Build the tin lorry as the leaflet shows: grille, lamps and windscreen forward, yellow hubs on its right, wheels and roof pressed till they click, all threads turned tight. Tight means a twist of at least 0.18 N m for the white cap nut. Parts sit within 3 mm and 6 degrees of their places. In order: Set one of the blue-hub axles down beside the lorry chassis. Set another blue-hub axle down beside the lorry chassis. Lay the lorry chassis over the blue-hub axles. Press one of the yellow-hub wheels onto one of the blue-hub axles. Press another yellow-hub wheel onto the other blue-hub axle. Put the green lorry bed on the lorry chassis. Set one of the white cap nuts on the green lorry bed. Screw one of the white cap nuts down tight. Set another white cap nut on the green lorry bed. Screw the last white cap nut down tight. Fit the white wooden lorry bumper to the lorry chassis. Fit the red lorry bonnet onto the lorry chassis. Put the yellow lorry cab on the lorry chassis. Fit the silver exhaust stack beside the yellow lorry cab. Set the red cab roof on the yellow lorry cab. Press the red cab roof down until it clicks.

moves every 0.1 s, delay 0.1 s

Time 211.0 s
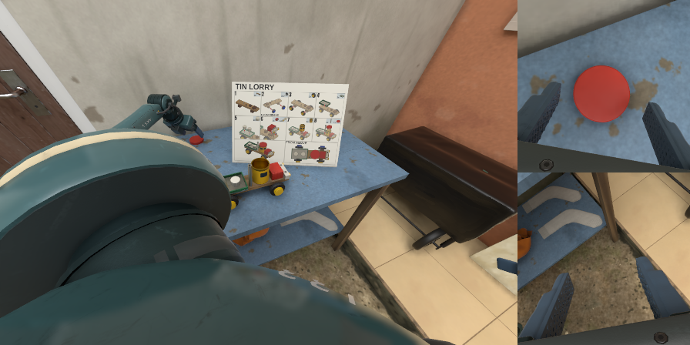C544 R625585279506576564600500491062e617539169 L428605425514585551597500474081e410563322 E550544

L502515507
L502513506
L501507504
L500502501
hold
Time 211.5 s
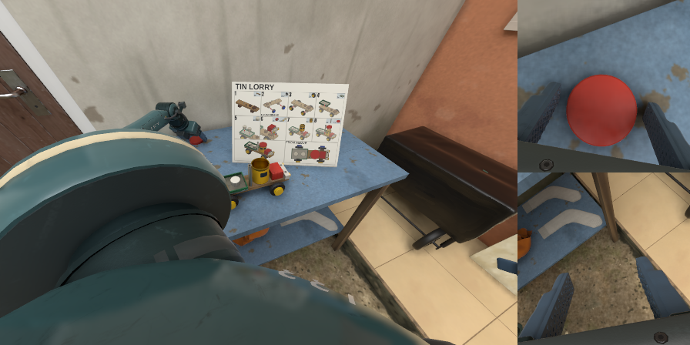C544 R625585279506576564600500491062e617539169 L429613429514585551597500474081e412562326 E550544

L500500499500500500472
L500500500
hold
hold
hold
hold
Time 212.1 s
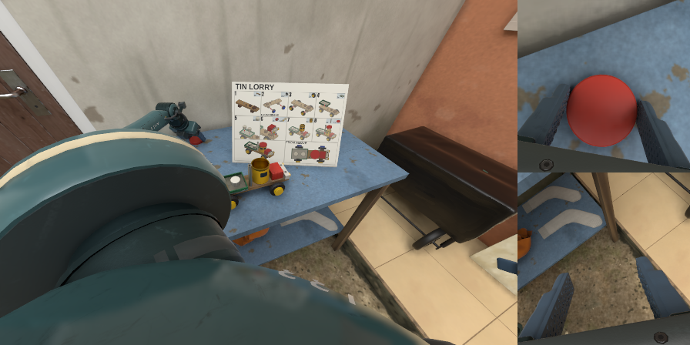C544 R625585279506576564600500491062e617539169 L429613429514585551597500474064e412562326 E550544

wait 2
L501489499500501500500
L503476497500502500500
L509465490500507500500
L517459483500514500500
L523453477500518500500
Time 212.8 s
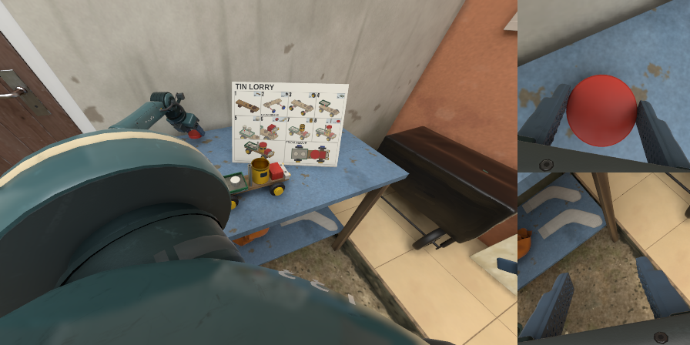C544 R625585279506576564600500491062e617539169 L432601426518585550594500466064e411561324 E550544

L526450473500520500500
L530453468500522500500
L534458464500523500500
L538466460500523500500
L541475456499523500500
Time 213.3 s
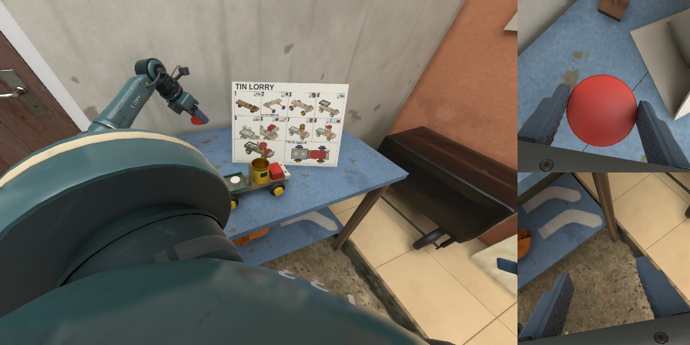C544 R625585279506576564600500491062e617539169 L448576408536585540574501433064e408561321 E550544

L544486453499523500500
L545494451499522499500e497505493
L545498450499522499500e498504494
L545501450499522499500e500504497
L545503450500521499500e500503498
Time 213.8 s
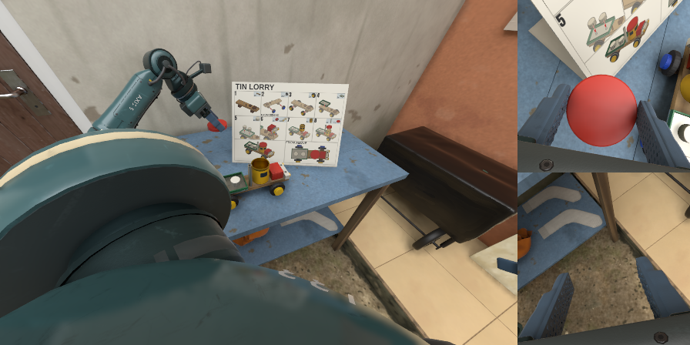C544 R625585279506576564600500491062e617539169 L471571382548585522540501408064e407564318 E550544

L544506450500521500500
L542509452499521500500
L540510455499520499500
L531508465499515499500
L521505476499510499500
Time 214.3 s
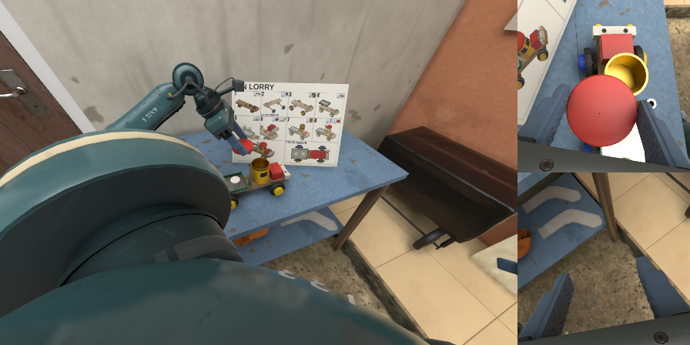C544 R625585279506577564600500491062e617539169 L493575356552585503504501400064e408564319 E550544

L511503488500505499500
L503501496500502500500
hold
hold
L508502501
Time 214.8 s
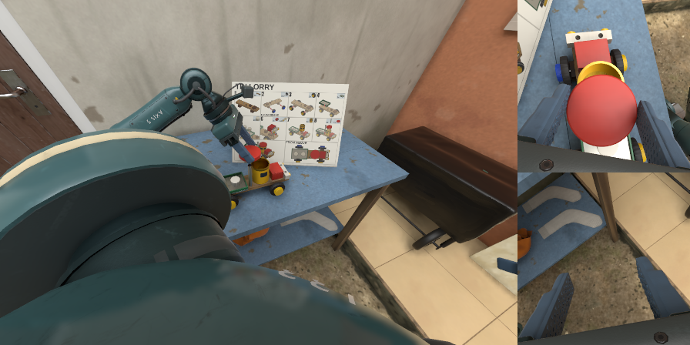C544 R625585279506576564600500491062e617539169 L497576352553585499497500400064e409563321 E550544

L516503501
L517503501
L515503500
L509508500e501491504
L503512500
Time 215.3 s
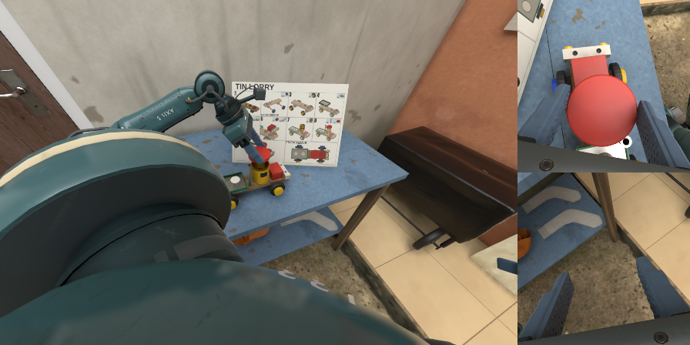C544 R625585279506576564600500491062e617539169 L505578352553585499497500400064e411559325 E550544

L500514500
L500513500
L500507500
hold
hold
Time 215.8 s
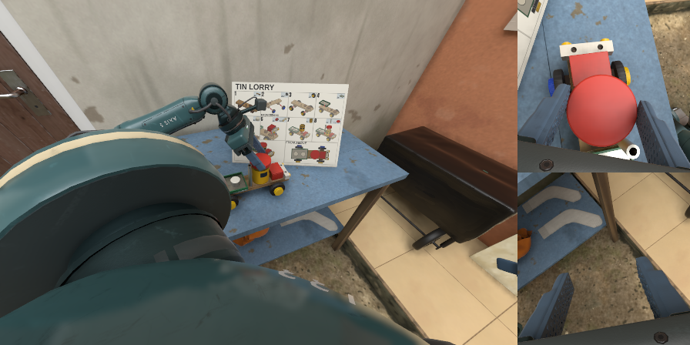C544 R625586279506576564600500491062e617539169 L505583352553585499497500400064e410559324 E550544

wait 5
L500501500
L500503500499500500500
L499505500
L499505501
L500505501
L500500500
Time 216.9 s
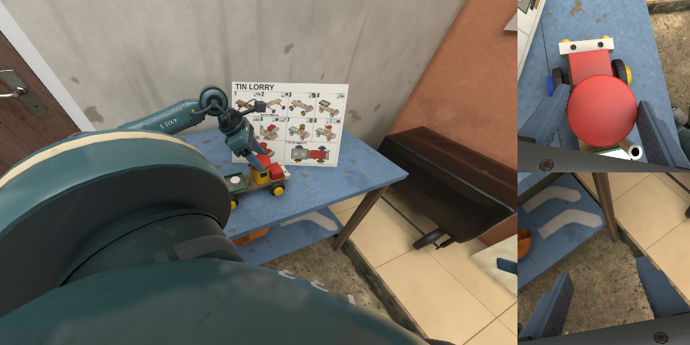C544 R625585279506576564600500491062e617539169 L505585352553585498497499400064e409559324 E550544

hold
hold
hold
hold
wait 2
L499499500500500498500
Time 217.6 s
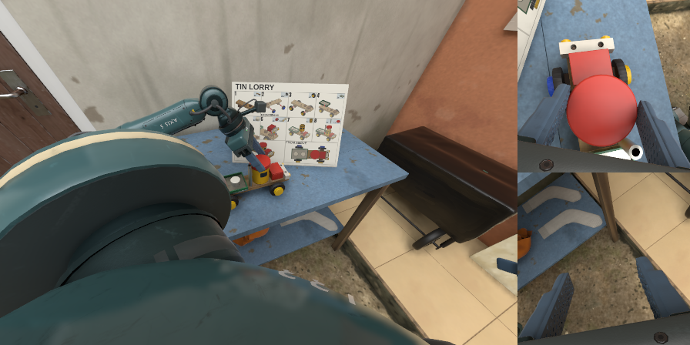C544 R625585279506576564600500491062e617539169 L505585352553585498497499400064e409559324 E550544

L499498500500500494500
hold
L500500500500500498500
L501500500500500500500
L502500500500500501500
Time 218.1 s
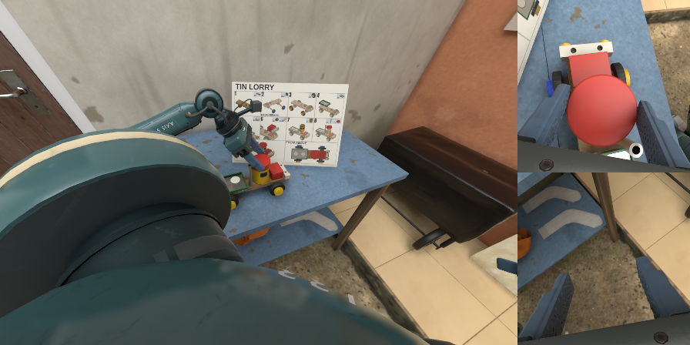C544 R625586279506576564600500491062e617539169 L504584352558582498497499400064e408562321 E550544

L501501500500500503500
L501501500500500505500
L500502500500500506500
L500503500500500506500
L500503500500500505500
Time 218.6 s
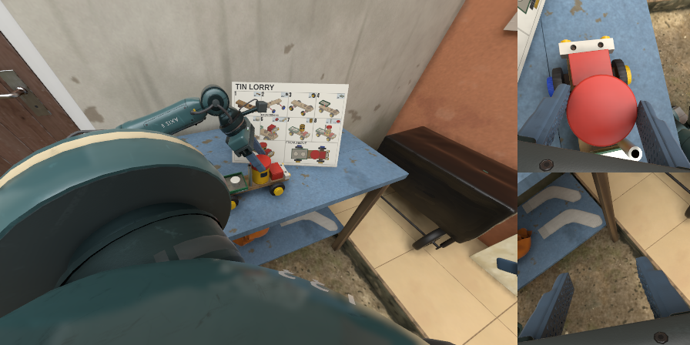C544 R625586279506576564600500491062e617539169 L505585352551586498497499400064e410559324 E550544

L500503500
L500503500
hold
hold
L500502500
L500505500
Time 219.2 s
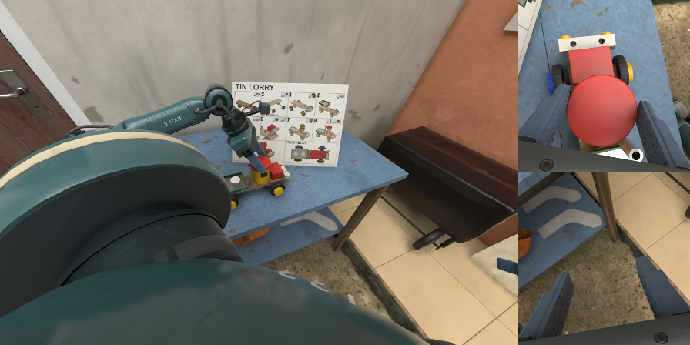C544 R625586279506576564600500491062e617539169 L505586352548588498497499400064e411557326 E550544

L500508500
L500510500
L500513500
L500516500
L499517500
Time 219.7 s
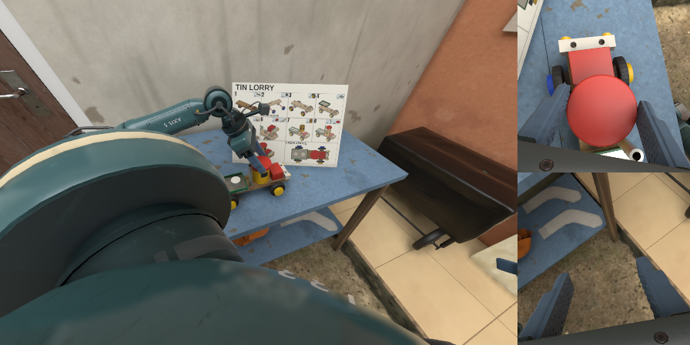C544 R625586280506576564600500491062e617539170 L505586353550587499497500400064e410557326 E550544

L499517500
L499517500
L499517500
L499517500
L499517500
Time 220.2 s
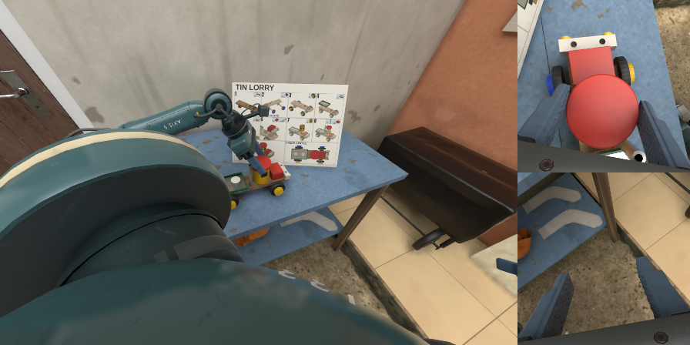C544 R625586280506576564600500491062e617539170 L505587353550587499497501400065e410558326 E550544

L499517499
hold
hold
hold
L499513500
L499509500
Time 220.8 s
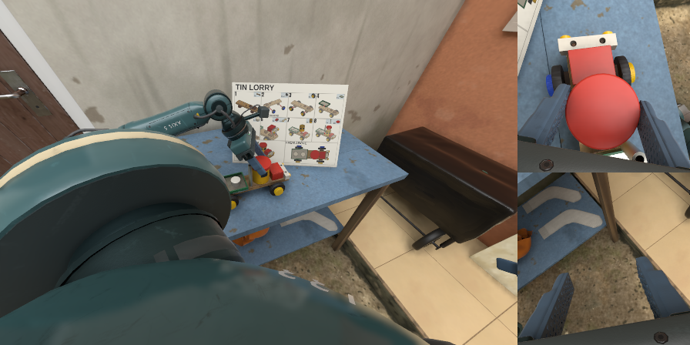C544 R625585280506576564600500491062e617539170 L505588353550587499497501400064e410558325 E550544

L499506500
L500504500
L500502500
hold
hold
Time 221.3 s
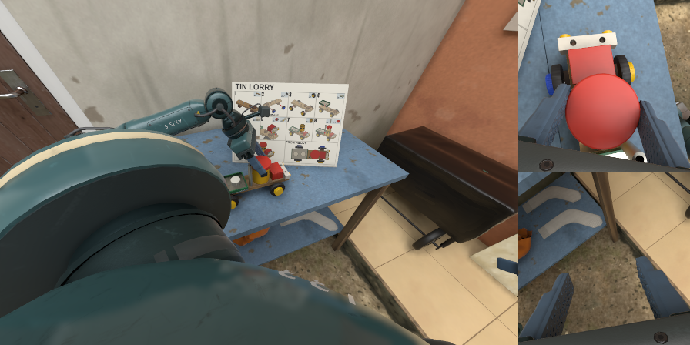C544 R625585279506576564600500491062e617539169 L505588352549587498497500400064e410557326 E550544

hold
L500500500500500500500
hold
hold
hold
L500500500500500500510
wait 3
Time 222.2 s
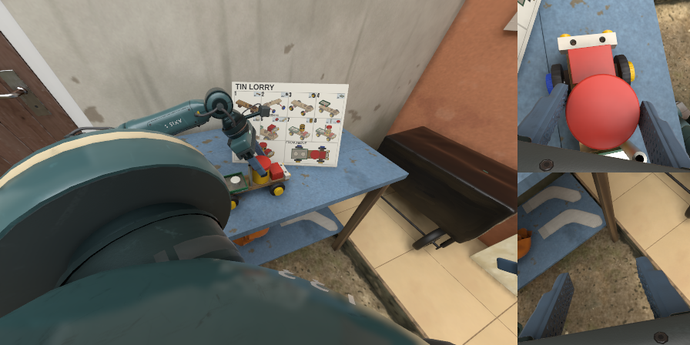C544 R625585279506576564600500491062e617539169 L505588352549587498497500400073e410557326 E550544

L500499500
L500495500500500501500
L500490500
L499488500
L498489500
